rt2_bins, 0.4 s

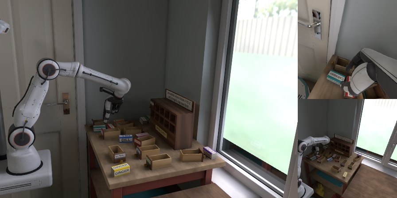R 525 191 82, -28 4 -96, 13 99 0, 25, tips 21 34 177, 22 99 178, 9 62 106, -14 57 94, -30 55 85. Base. Camera 188 -1279 600, 39 89 -25, 92 -39 3

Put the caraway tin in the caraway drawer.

0 128 128 126 128 127 129 209 128 128 128 128 128 128 128 128 128 128 128 128 128 128 128 128 128 128
